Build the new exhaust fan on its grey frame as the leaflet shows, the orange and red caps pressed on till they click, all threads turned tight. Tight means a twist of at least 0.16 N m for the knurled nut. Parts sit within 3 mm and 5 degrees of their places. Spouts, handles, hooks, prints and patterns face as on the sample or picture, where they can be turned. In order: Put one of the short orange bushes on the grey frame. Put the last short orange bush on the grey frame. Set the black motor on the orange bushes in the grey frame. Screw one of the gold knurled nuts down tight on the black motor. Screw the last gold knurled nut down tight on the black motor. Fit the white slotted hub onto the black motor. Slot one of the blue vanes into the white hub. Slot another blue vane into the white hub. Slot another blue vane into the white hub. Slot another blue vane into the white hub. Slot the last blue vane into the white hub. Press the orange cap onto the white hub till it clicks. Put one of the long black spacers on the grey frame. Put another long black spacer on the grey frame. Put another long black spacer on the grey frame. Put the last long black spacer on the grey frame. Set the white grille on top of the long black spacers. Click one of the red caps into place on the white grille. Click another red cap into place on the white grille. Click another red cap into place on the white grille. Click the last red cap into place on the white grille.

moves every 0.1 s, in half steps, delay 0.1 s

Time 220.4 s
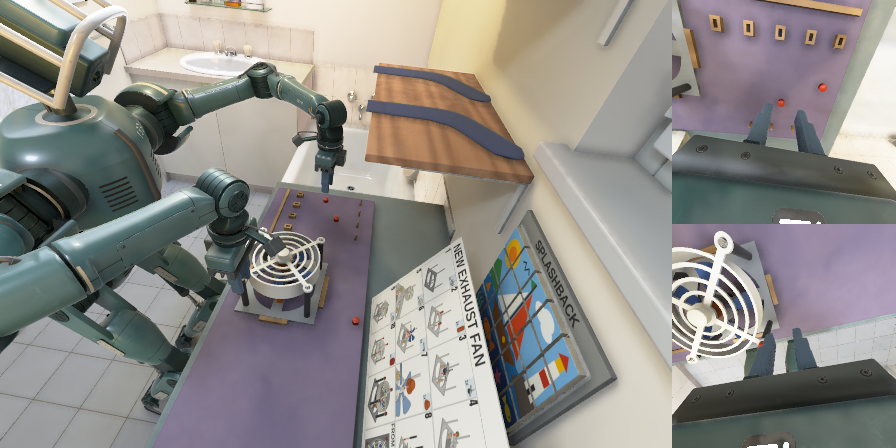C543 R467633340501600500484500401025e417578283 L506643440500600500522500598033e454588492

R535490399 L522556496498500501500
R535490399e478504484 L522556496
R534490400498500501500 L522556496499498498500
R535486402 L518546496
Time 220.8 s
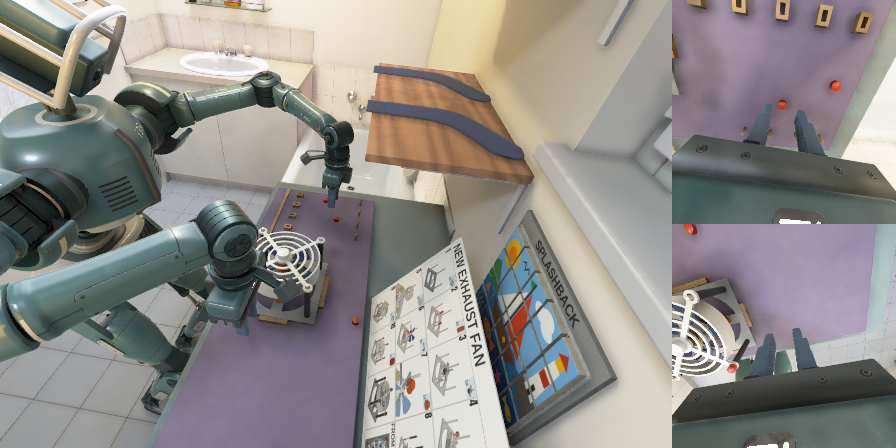C543 R475630317501600501484501401025e411581277 L511655439499600500521500598033e457593488

R533490406 L513536497
R524504433 L507520499
R513516465
R506512485
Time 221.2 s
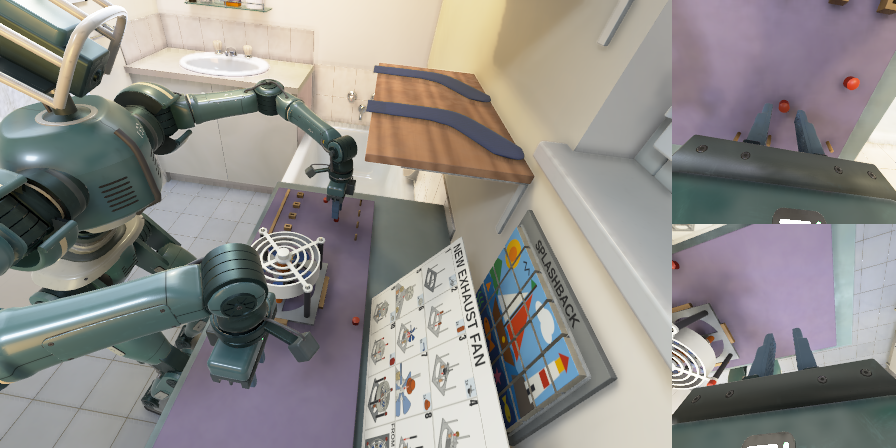C543 R481629298500600501484501401025e410582276 L514664439500600500521500598033e458597486

R502504496
hold
hold
L502512499
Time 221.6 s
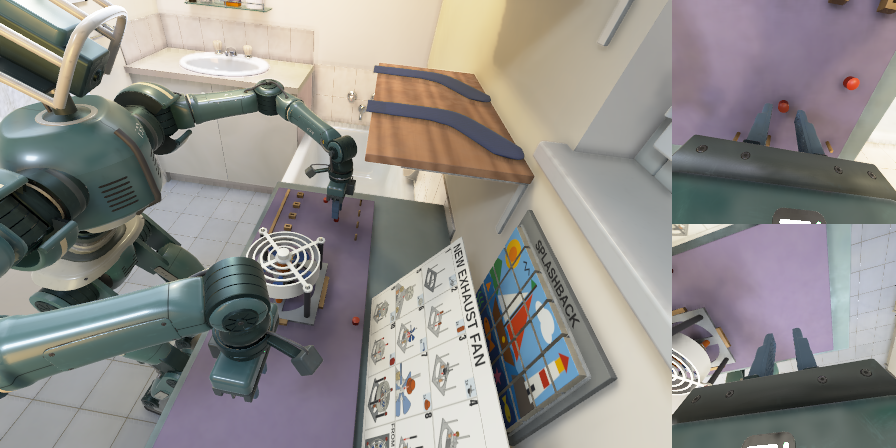C543 R482630296500600500484500401025e410583276 L514663439500600500521500598033e458597486

L502524499
L500528500
L500524500500500500468
L500518500
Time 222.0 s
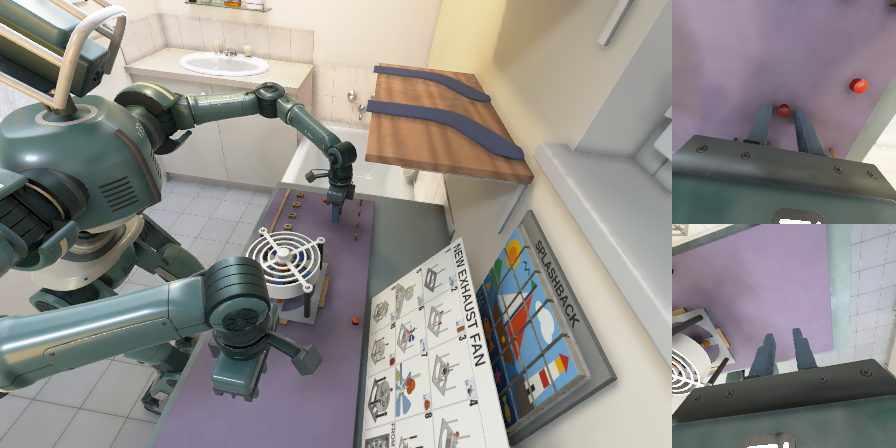C543 R482630296500600500484500401025e410583276 L514668439500600500521500598033e459599486

hold
L500504500
hold
hold
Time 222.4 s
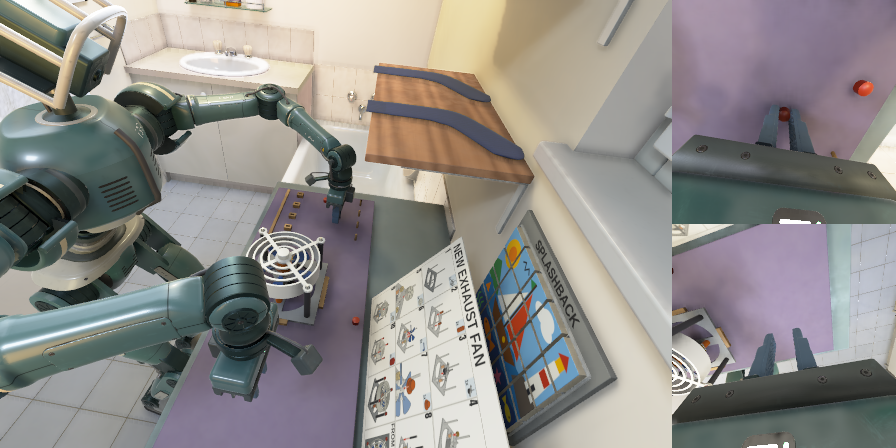C543 R482630297500600500484500401025e410583276 L514670439500600500521500598015e459600486

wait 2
L500482500
L500460497
L497436487
L493426472
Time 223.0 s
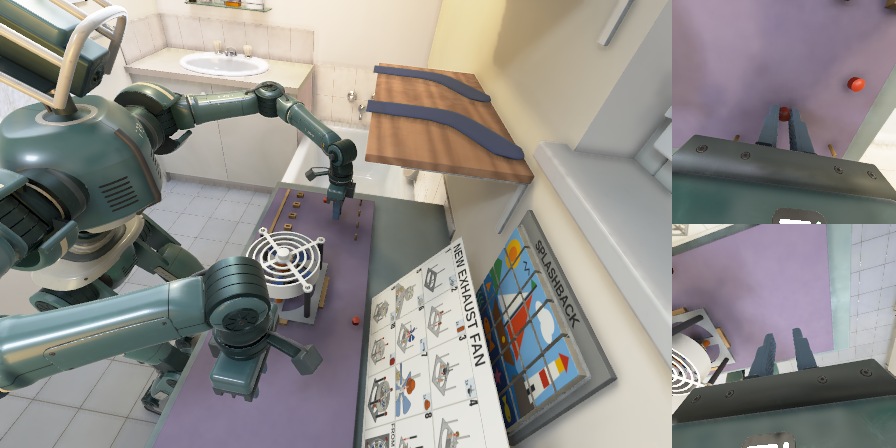C543 R482630297500600500484500401025e410583276 L514664438500600500521500598015e459598486

L488430446
L484438424e513462452
L481448414
L480452409
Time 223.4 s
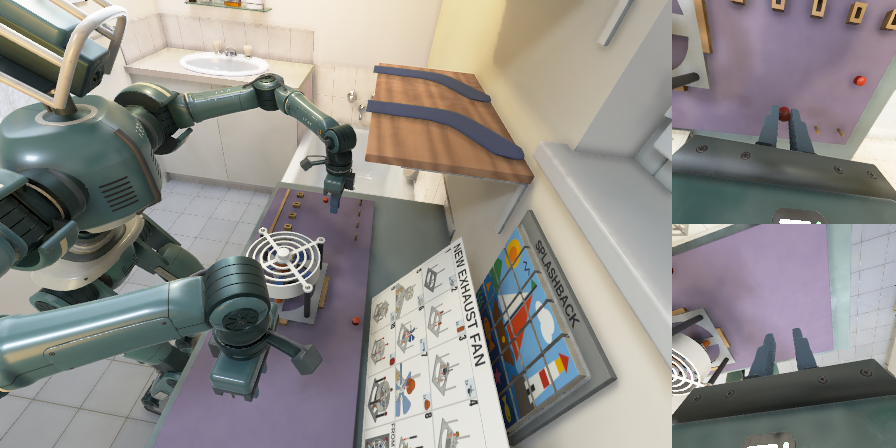C543 R482630297500600500484500401025e410583276 L512649425500600500521500598015e460591480

L480454406
L480454406
L482454408
L481458411
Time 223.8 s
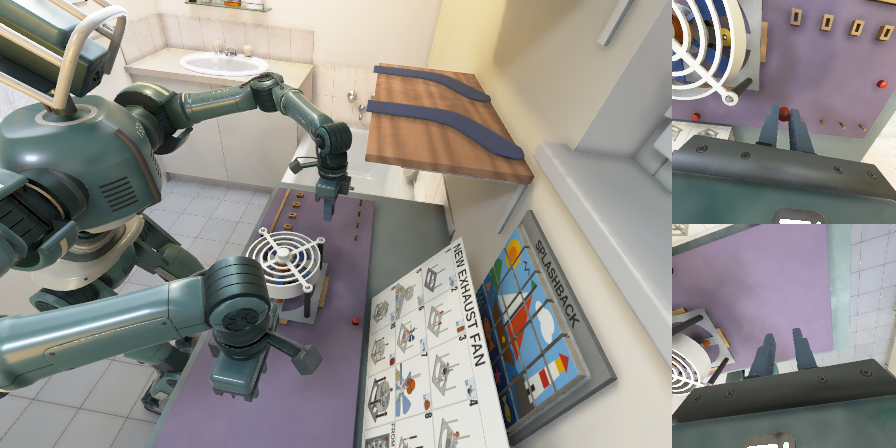C543 R482630296500600500484500401025e410583276 L508638404500600500521500598015e463586465

L483476422
L488496439
L493518465
L497532487
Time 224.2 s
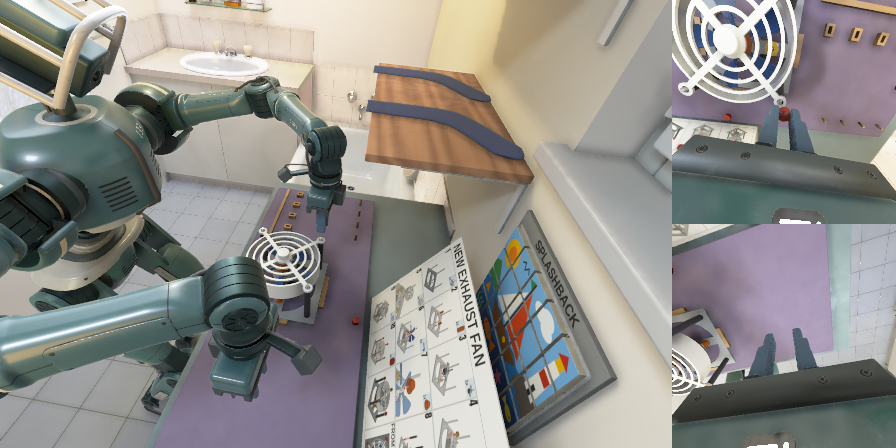C543 R482630296500600500484500401025e410583276 L505634388500600500521500598015e463584450

L499522498
L500508500
hold
hold
L500504500
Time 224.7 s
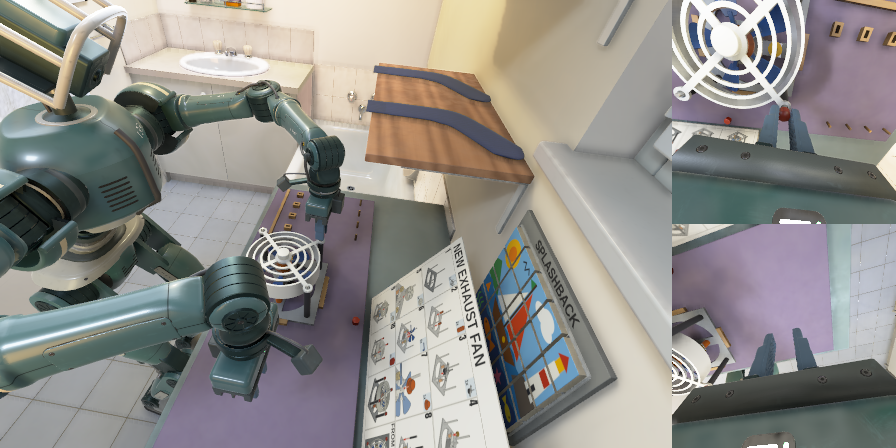C543 R482630297500600500484500401025e410583276 L505638387500600500521500598015e463586449

L498508501
L498512501
L500512500
L500514500
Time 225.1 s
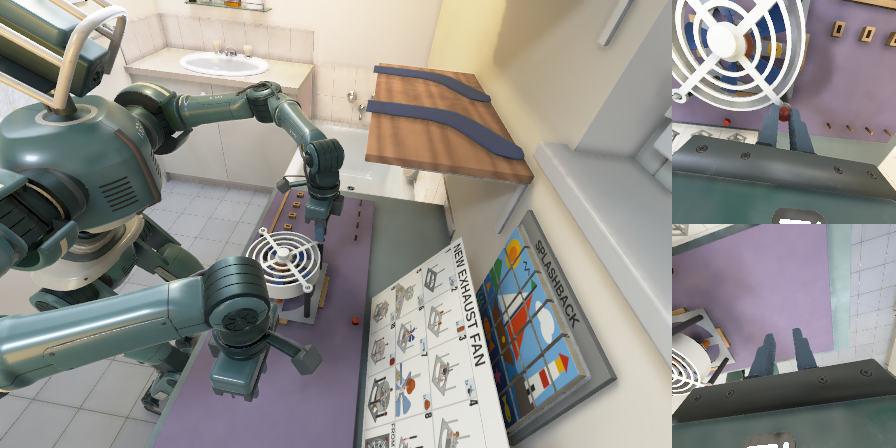C543 R482630297500600500484500401025e410583276 L504640387500600500521500598015e464586450

L500518500498500501500
L500520500
L500530500
L500538500
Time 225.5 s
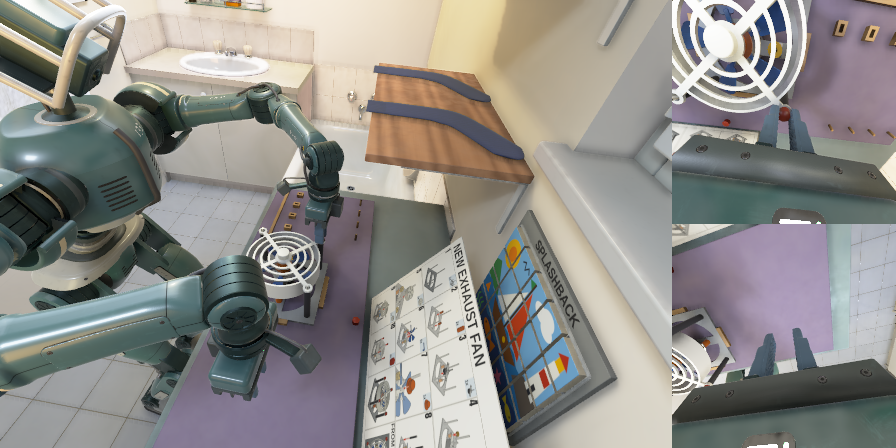C543 R482630297501600500484500401025e410583276 L504641387501600498521501598015e464587450

L500546500
L500546500
hold
hold
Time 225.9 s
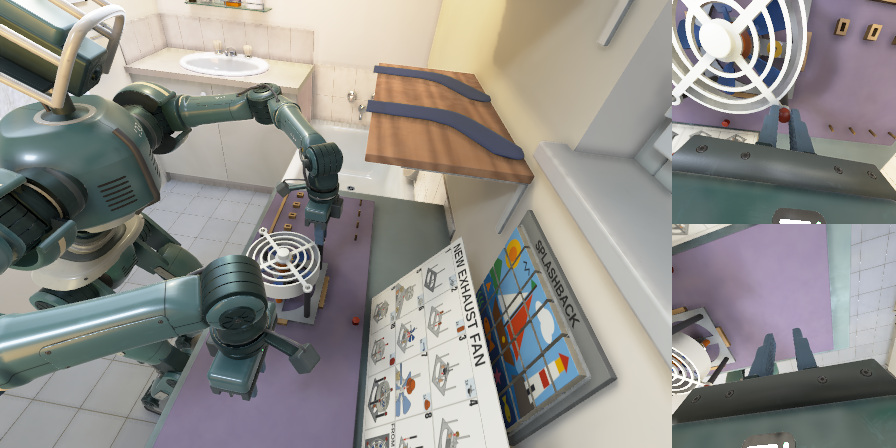C543 R482630297501600500484500401025e410583276 L505642388501600498521501598015e464588450

L500530500
L500520500
L500508500
L500500500
L500498500
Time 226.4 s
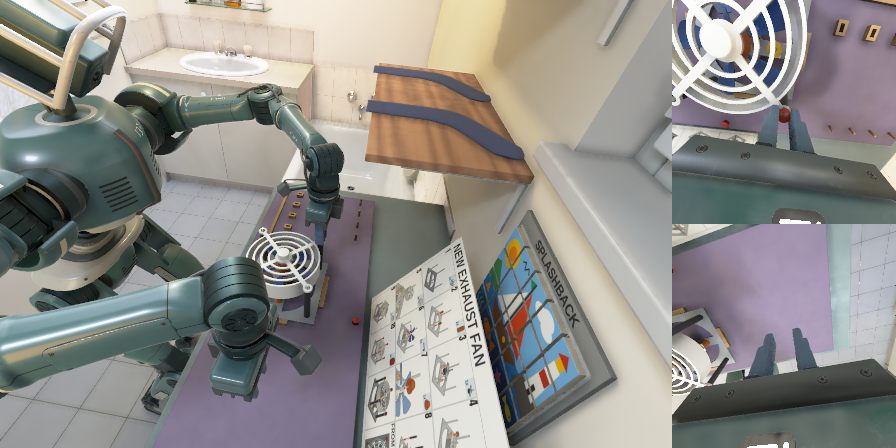C543 R482630296500600500484500401025e410583276 L505642388500600499521501598015e464588450

hold
hold
L500496500500500500510
hold
L500498500
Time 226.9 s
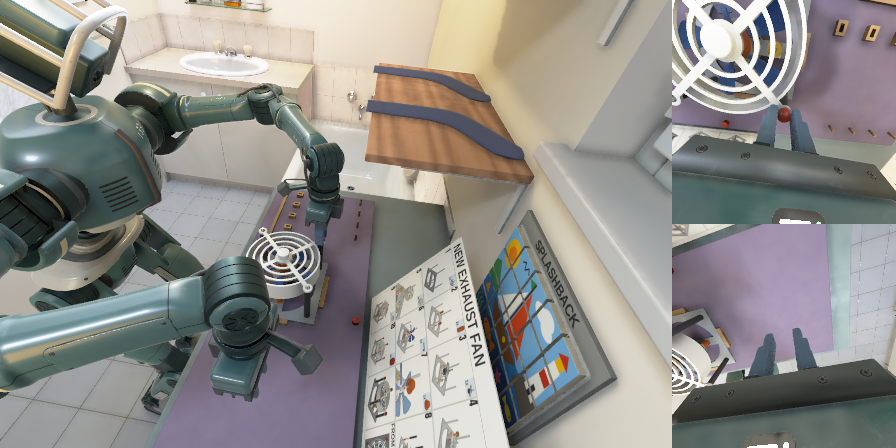C543 R482630297500600500484500401025e410583276 L505642387500600499521501598023e464588450

hold
L500492500
L500472500
L501462517500500500507e494474512
L500466546
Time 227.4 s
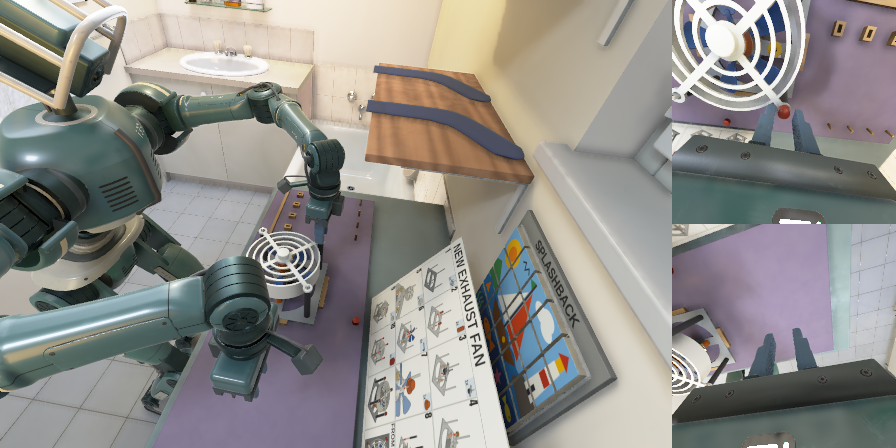C543 R482630297500600500484500401025e410583276 L505639388500600499521501598025e464586450

L502484572
L502514587500498500500
L502534594
L502540594
